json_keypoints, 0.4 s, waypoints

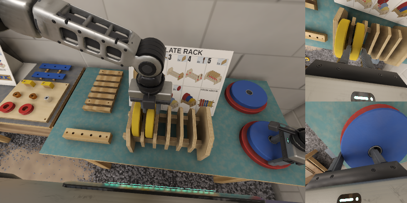R 268 -446 50, -2 2 -100, 95 -31 -3, 74. L 338 24 203, 0 0 -100, -4 -100 0, 33. Base. Head 4 56. Camera 112 3 589, 56 4 -83, 7 -100 0
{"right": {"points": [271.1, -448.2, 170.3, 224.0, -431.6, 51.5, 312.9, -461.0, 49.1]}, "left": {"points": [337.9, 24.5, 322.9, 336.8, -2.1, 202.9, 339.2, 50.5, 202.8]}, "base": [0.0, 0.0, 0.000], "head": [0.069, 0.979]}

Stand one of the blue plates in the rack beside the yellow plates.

{"right": {"points": [268.2, -412.8, 227.7, 232.6, -373.9, 112.1, 313.1, -396.0, 110.0]}, "left": {"points": [336.6, -0.3, 398.2, 334.3, -45.5, 283.7, 336.7, 8.8, 275.4]}, "head": [0.069, 0.977]}
